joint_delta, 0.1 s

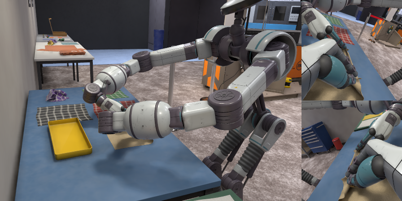R joints 99 30 -90 66 142 -91 -44, 657 -72 904, -79 4 -61, 0 100 6, 0, tips 19 48 154, 31 61 154, 6 62 156. L joints 97 30 -88 66 140 -91 -43, 653 69 903, -79 -3 -61, 0 100 -6, 0, tips 18 -48 154, 30 -61 155, 5 -62 155. Torso joints 453. Base. Camera 1045 1103 1433, -36 -87 -33, -93 37 4

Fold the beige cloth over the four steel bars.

R498491500480498492492500t504520494i498490496m500494497 L503491491480505495488501t505481494i499511496m501506497 T501 B500500500
